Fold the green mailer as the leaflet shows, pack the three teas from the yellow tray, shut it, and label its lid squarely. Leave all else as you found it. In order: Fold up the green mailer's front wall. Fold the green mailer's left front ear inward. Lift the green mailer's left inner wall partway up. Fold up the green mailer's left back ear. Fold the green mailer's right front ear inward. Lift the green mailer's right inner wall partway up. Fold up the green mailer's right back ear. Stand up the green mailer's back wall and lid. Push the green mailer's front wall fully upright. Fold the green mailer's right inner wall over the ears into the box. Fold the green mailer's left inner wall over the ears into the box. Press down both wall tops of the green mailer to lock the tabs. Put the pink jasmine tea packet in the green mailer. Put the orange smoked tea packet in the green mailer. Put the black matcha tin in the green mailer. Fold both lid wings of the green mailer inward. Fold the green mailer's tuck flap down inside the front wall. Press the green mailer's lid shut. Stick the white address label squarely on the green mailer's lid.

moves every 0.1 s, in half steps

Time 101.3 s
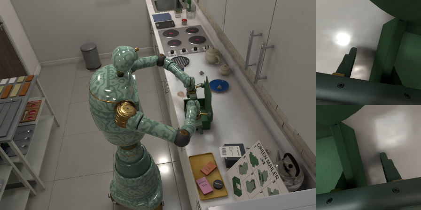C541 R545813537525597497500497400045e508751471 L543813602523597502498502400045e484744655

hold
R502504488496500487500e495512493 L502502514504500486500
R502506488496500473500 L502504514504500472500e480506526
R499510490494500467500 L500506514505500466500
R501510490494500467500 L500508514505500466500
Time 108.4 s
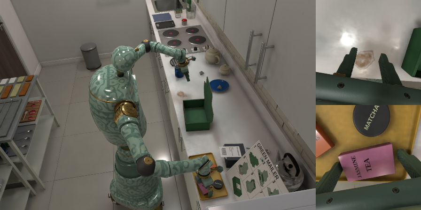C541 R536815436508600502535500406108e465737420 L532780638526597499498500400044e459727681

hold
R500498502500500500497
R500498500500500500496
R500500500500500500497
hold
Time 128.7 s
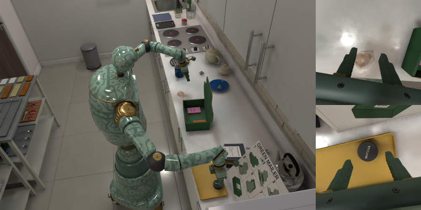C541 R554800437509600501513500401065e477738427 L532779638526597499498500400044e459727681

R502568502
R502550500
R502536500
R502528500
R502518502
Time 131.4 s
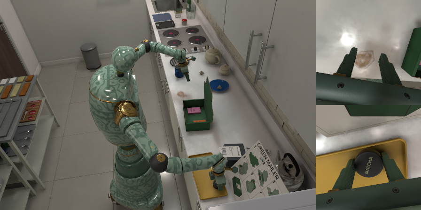C541 R554813439509600501514500401051e479743429 L532780637526597499498500400044e459727681

R476432571500476500500
R467452593500470500500
R464466606502466500500
R463470608502464502500
R463472610502464502500
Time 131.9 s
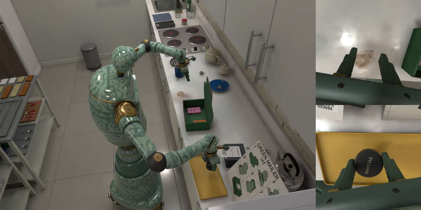C541 R548801459509600503536500407051e478740427 L532780638526597499499500400044e459727681

R465472612500464500500
R467474615500464500500
R469476613500464500500
R471476611502466500500
R473476611502466502500
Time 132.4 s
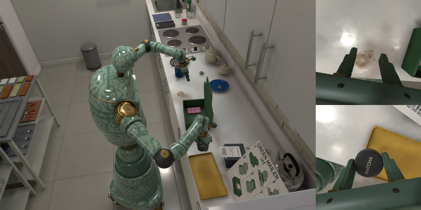C541 R540794488508600505564499423051e486741434 L532780638526597499499500400044e459727681

R477478612500466502500
R479480614500466500500
R483482615500466500500
R487482613500464500500
R493484616502464500500
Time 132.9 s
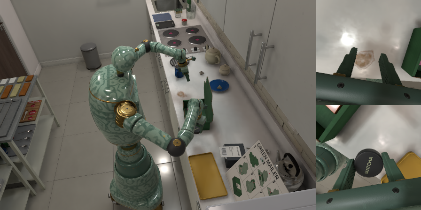C541 R534789518505600507584500446051e501742451 L532780638526597499499500400044e459727681

R497488617502466500500
R501490615500466500500
R507492614500466500500
R513496615502466498500
R519502614502466498500
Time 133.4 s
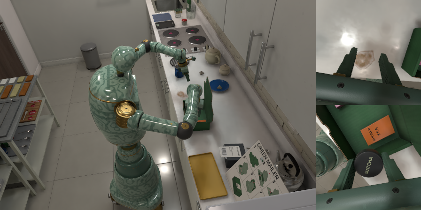C541 R535787548502600508597500475051e512742478 L532780638526597499499500400044e459727681

R528510611502466500500
R531516599500468500500
R520514561500480498500
R507506521
hold
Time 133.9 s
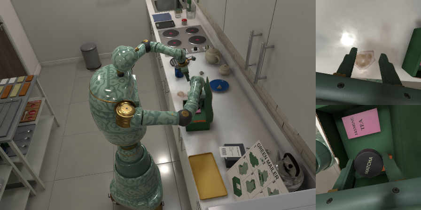C541 R540790571500600508600500499051e513743500 L532780638526597499498499400044e459727681

R501500496
hold
hold
R502542498
R502586498
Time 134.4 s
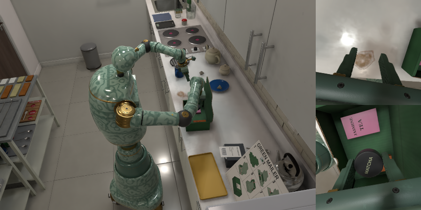C541 R541792571500600509600500499051e513745499 L532780638526597499498499400044e459727681

R500602498
R500588500
R498566500
R498546500
R498524500
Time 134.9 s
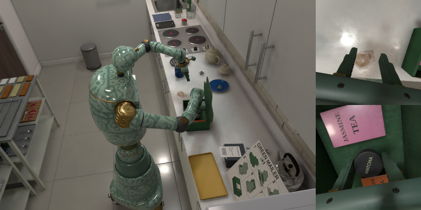C541 R541813570500600508600500499051e508757501 L532780638526597499498500400044e459727681

hold
hold
hold
R500498498
hold
R500498498
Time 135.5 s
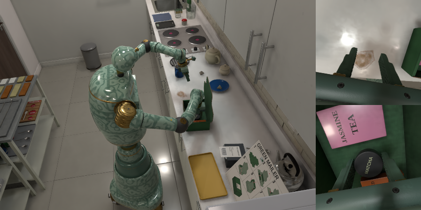C541 R541814570500600508600500499051e508758501 L532780638526597499498499400044e459727681

hold
R498498498
hold
R500498498
hold
R500498500500500500510
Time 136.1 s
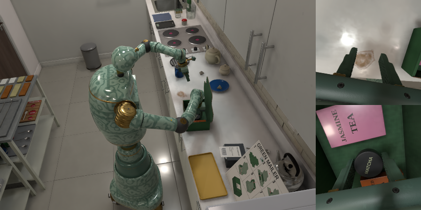C541 R541814570500600508600500499051e508757501 L532780638526597499498499400044e459727681

R498498500
hold
hold
R500498500
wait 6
R498500500
hold
hold
hold
R498452500
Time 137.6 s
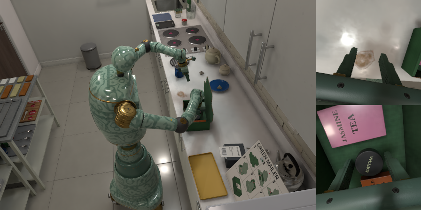C541 R541814570500600508600500499061e508757501 L532780638526597499498499400044e459727681

R496406499
R488386498
R474394497
R448408493
R427428490e510462471
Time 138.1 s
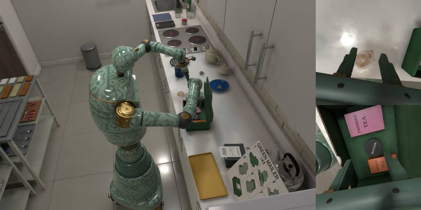C541 R535789570501600509600499499061e513744496 L532780638526597499498499400044e459727681

R443458490
R474484497
hold
hold
hold
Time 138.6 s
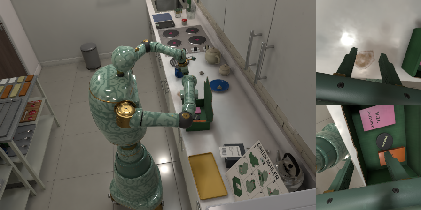C541 R528784569500600509600500499061e514741494 L532780638526597499498499400044e459727681

hold
R498498500
hold
R500498500
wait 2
R498498500
B499502498
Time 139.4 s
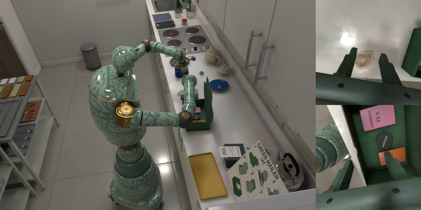C541 R528784569500600509600500499061e514741494 L532780638526597499498499400044e459727681

B495510491
B490519481
B486527474
B484530471
B485529473
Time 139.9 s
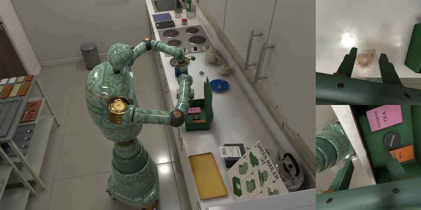C541 R523784571501600509600500492061e503741497 L531780639526597497492499400044e461727687

B488523478
B493514487
hold
hold
hold
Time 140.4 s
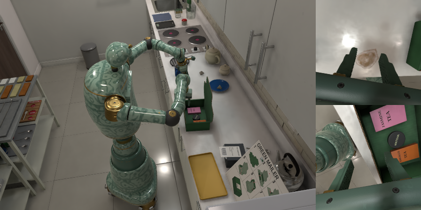C541 R519784572501600509599500488061e497741499 L531780640525597496487499401044e463727691

hold
hold
hold
hold
R511488462510502498473 L512492488496514496490
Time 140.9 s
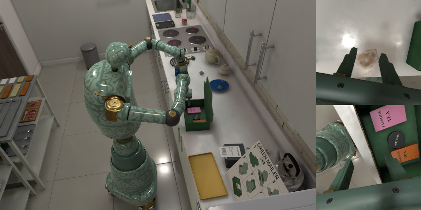C541 R519784572501600509599500488061e497741499 L531780640526597496487499401041e463727691

R524478427520506496500 L523484479492528490500
R530472405526508497500 L529480469490536488500
R530472405526506497500 L527480469490536488500
R530470409524506497500 L527480473490536488500
R532470413524506497500e456518417 L527480475490536488500
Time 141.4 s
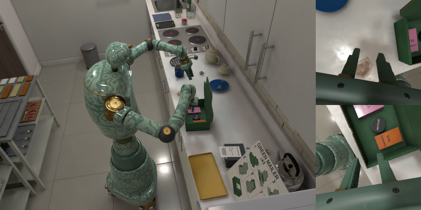C541 R527776548506595531598499482034e489745474 L538775633531593478456493410034e464729690

R534468413524506497500e454516427 L527480473490536490500
R538468411524506497500e455512437 L527480473490534490500
R544466415524508497500 L527480473490534488500
R552466421524508497500 L525482473490536488500
R566464431526506495500 L525480475490536488500
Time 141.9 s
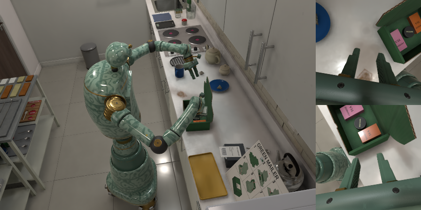C541 R539768526512586550597501476034e479747459 L545770625529587460429491430034e468732687

R577466448526506495500 L525482475490536488500
R586474484524508495500 L527482475490534488500
R586480518522508497500 L525480475490534488500
R555490525514504498500 L523480475490536490500
L523480475490536490500
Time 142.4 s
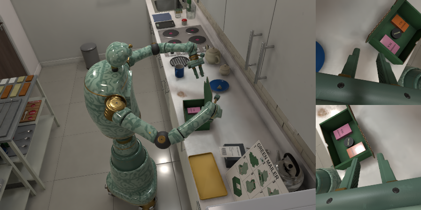C541 R557763524516575564596503472034e484747466 L551765619523580445412493454034e474734681

L523480473490536488500
R498500500 L521482474490532488500
R500500502 L512488484494520492500
hold
hold
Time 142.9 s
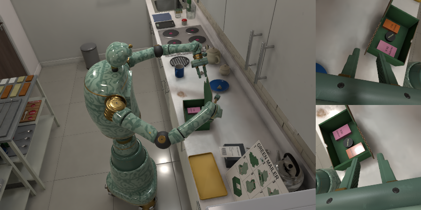C541 R557763524517575564596503472034e484747466 L556762614515574435403498475034e480735674

L498498500500500500500
hold
hold
hold
hold
R504514514500498498500 L500516486500498500500
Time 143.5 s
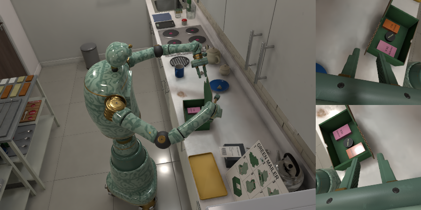C541 R557763524517575564596503472034e484747466 L555762614515574435403498475034e480735674

R509532528500494498500 L505532472
R511542536500492500500 L507542464500498500500
R511536532500494500500 L507538468
R506522520 L503522478500498500500
hold
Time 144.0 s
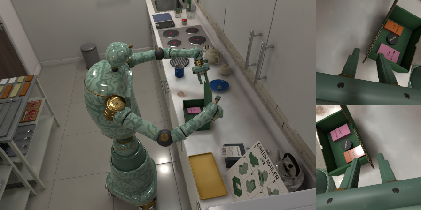C541 R560771531514575565597502477034e486750472 L557770607516574435404498474034e481740671

hold
hold
R494498500500500500466 L494500500500500500466
R490498500 L488500498
R486498502 L486498498
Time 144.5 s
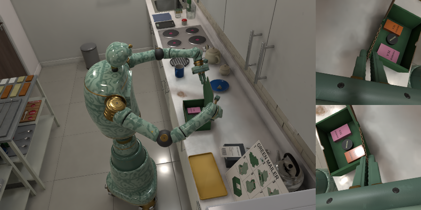C541 R559771531514574565597502477002e486751472 L556770607516574435404498473002e481740671

R486500500500502500500 L486498500500498500500
R484500504498516500500 L486498496500484498500
R482500508498530498500 L484498494500470496500
R480500508498538498500 L480498492500464496500
R480500510498540500500 L480498490500462496500
